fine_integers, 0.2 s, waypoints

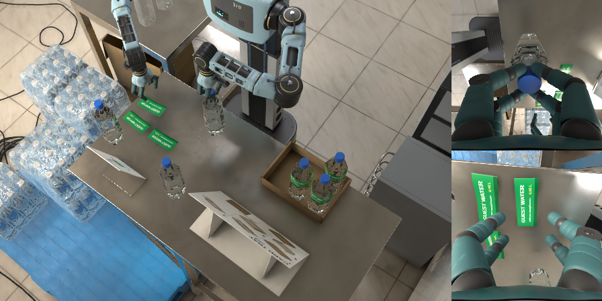R 443 -215 122, 0 0 -100, -100 -6 0, 56, tips 19 -36 131, 19 36 132, -19 36 131, -19 -36 131. L 366 78 260, 0 1 -100, 100 -1 0, 4, tips 20 13 128, 19 -8 126, -19 -4 125, -19 9 127. Base. Camera 1164 836 1840, -35 -31 -88, -59 80 -5
44267,-21533,12216,22887,-21478,-45,5591,1888,-3597,13122,1857,3615,13154,-1857,3621,13104,-1857,-3553,13115,36624,7814,26013,-22226,-22058,-58,425,1984,1264,12755,1857,-781,12601,-1857,-384,12526,-1857,864,12724,0,0,0

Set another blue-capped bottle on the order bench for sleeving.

44214,-21548,12232,22887,-21483,-46,5628,1888,-3614,13123,1857,3643,13156,-1857,3650,13106,-1857,-3573,13110,36526,7792,26116,-22222,-22051,-49,447,1884,1316,12900,1857,-932,12798,-1857,-739,12819,-1857,866,12820,-8,2,3
